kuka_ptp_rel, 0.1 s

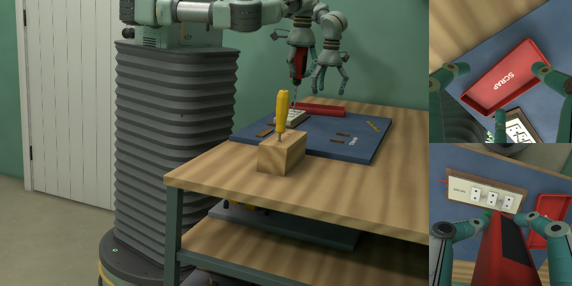R joints 89 -17 -77 77 -139 127 135, 401 196 979, 0 2 -100, -6 100 2, 39, tips 0 -25 145, 26 14 146, -25 14 146. L joints 114 73 -122 116 -117 94 31, 394 407 903, 0 0 -100, 95 32 0, 93, tips 0 55 147, 47 -27 147, -47 -27 147. Torso joints 334. Base. Camera 1322 -1196 1180, -65 71 -27, 72 69 6

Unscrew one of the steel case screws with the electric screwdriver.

R: PTP_REL {A1 -0.16, A2 -0.18, A3 -0.20, A4 -0.23, A5 0.05, A6 -0.21, A7 -0.40}
R: GRIP(24.5)
L: GRIP(93.3)
